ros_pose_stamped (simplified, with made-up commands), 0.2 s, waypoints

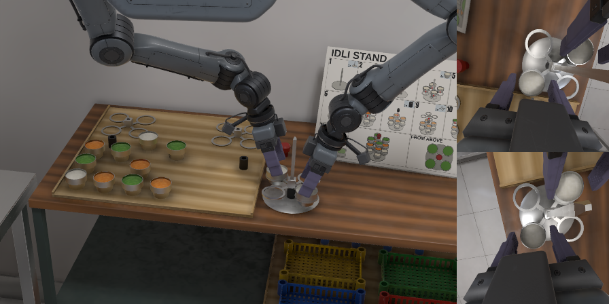R 133 -257 77, 5 34 -94, 99 -12 1, 63. L 220 -188 75, -4 -33 -94, -99 11 0, 63. Base. Camera -1400 -122 1057, 86 3 -51, 4 -100 2
right_pose: {position: {x: 0.1330, y: -0.2567, z: 0.0766}, orientation: {x: -0.736, y: -0.654, z: -0.133, w: 0.114}}
right_gripper: {position: 0.0632}
left_pose: {position: {x: 0.2204, y: -0.1876, z: 0.0752}, orientation: {x: 0.658, y: -0.734, z: 0.112, w: 0.126}}
left_gripper: {position: 0.0632}
base: {forward: 0.0000, left: 0.0000, turn_left: 0.000}

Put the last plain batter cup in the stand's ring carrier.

right_pose: {position: {x: 0.1557, y: -0.2466, z: 0.1105}, orientation: {x: -0.743, y: -0.643, z: -0.143, w: 0.121}}
left_pose: {position: {x: 0.2173, y: -0.1580, z: 0.0962}, orientation: {x: 0.674, y: -0.719, z: 0.115, w: 0.123}}
base: {forward: 0.0000, left: 0.0002, turn_left: 0.000}
